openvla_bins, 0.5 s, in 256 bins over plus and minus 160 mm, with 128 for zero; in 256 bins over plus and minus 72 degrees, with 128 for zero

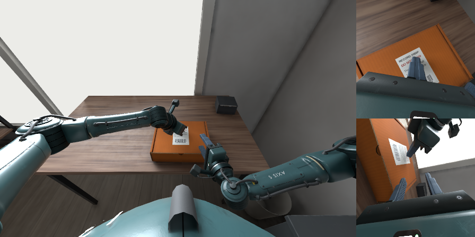R 98 97 505, -24 -47 85, 0 -87 -49, 50. L 16 49 615, 40 26 88, 75 45 -48, 0. Base. Camera 546, 0 -74 -67

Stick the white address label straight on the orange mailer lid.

199 120 117 126 128 128 116 128 144 125 128 128 128 0 128 128 128
